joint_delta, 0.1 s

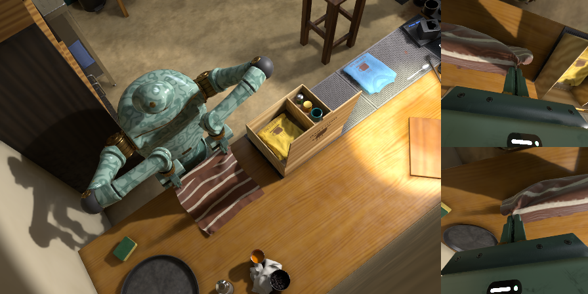R joints 133 41 -92 132 -103 107 -124, 377 -134 219, 15 0 -99, -1 100 0, 3. L joints 145 35 -104 130 -93 93 -118, 379 114 218, 15 0 -99, -1 100 0, 2. Torso joints 225. Base. Camera 1050 -140 1650, -43 15 -89, 59 79 -15

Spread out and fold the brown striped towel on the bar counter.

R497499495497496499497502 L497498495497496499497498 B500500500
